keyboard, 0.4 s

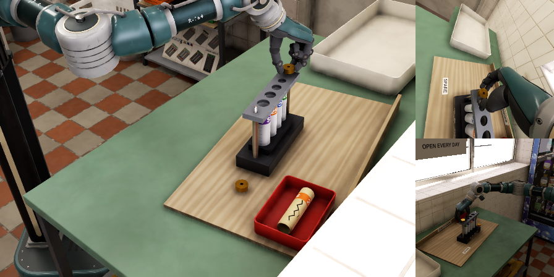R 148 568 980, -1 100 -1, 90 2 43, 20, tips 16 29 124, 23 64 125, 6 64 125, -10 40 58, -21 40 52. Base. Camera 748, -3 61 79, 100 5 0

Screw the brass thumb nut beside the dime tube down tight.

> s1 e40 x14 ring 0 1 -2
